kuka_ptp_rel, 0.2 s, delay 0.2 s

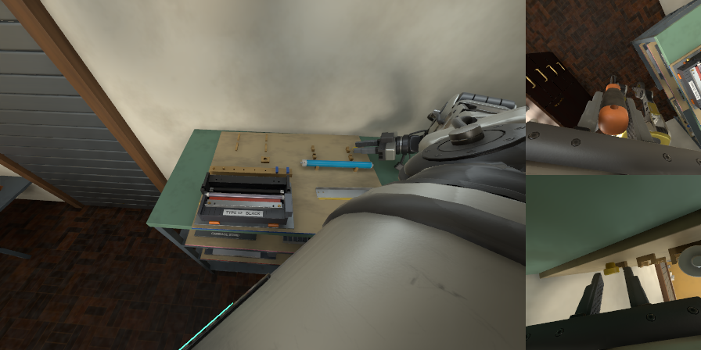R joints 40 76 -136 33 65 83 -136, 282 -657 33, 81 35 -47, -39 92 0, 32. L joints 122 61 -88 116 -62 110 -120, 337 250 370, 0 0 -100, 1 -100 0, 33. Torso joints 475. Base. Head -38 51. Camera 100 -46 502, 50 -38 -78, -61 -79 0

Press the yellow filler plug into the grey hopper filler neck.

R: PTP_REL {A1 0.25, A2 0.13, A3 -0.03, A4 0.22, A5 -0.20, A6 -0.10, A7 -0.05}
R: GRIP(0.0)
L: GRIP(0.3)
